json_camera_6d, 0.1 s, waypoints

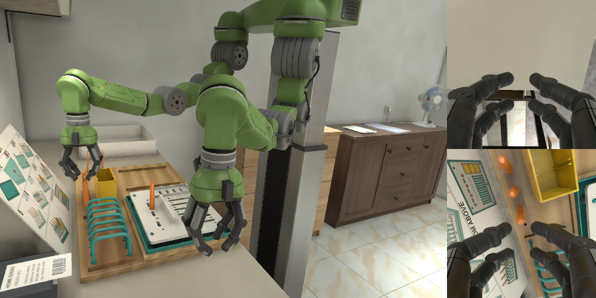R -415 72 870, -5 96 29, 98 -1 21, 21, tips 18 -19 146, 18 19 146, -18 18 147, -18 -18 146. L -19 169 545, -7 96 29, 89 -7 44, 18, tips 18 16 146, 18 -17 147, -18 -17 147, -18 17 147. Base. Camera 1274, 7 -96 -28
{"right": {"position": [-0.415, 0.072, 0.870], "rotation": [-0.206, -0.296, 0.933, 0.977, -0.009, 0.213], "gripper": 0.021, "thumb": [0.018, -0.019, 0.146], "index": [0.018, 0.019, 0.146], "middle": [-0.018, 0.018, 0.147], "ring": [-0.018, -0.018, 0.146]}, "left": {"position": [-0.019, 0.169, 0.545], "rotation": [-0.442, -0.285, 0.850, 0.894, -0.071, 0.442], "gripper": 0.018, "thumb": [0.018, 0.016, 0.146], "index": [0.018, -0.017, 0.147], "middle": [-0.018, -0.017, 0.147], "ring": [-0.018, 0.017, 0.147]}, "base": [0.000, 0.000, 0.000]}

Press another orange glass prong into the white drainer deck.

{"right": {"position": [-0.415, 0.081, 0.872], "rotation": [-0.206, -0.292, 0.934, 0.976, 0.002, 0.216], "gripper": 0.022, "thumb": [0.018, -0.019, 0.146], "index": [0.018, 0.020, 0.146], "middle": [-0.018, 0.018, 0.147], "ring": [-0.018, -0.017, 0.145]}, "left": {"position": [-0.018, 0.169, 0.545], "rotation": [-0.442, -0.287, 0.850, 0.894, -0.071, 0.441], "gripper": 0.017, "thumb": [0.018, 0.016, 0.146], "index": [0.018, -0.017, 0.146], "middle": [-0.018, -0.016, 0.146], "ring": [-0.018, 0.016, 0.147]}, "base": [0.000, 0.001, 0.000]}
